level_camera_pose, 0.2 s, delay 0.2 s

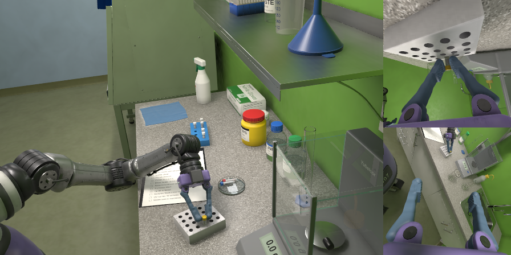R -411 415 375, 60 54 59, 80 -38 -46, 100. L -33 693 785, 18 67 -72, 94 10 32, 11. Camera 747, -4 47 88, 100 9 0
R397604344560554559580462454100 L492673446518567428594510532011

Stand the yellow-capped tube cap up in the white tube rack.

L492673446518567428594510532022
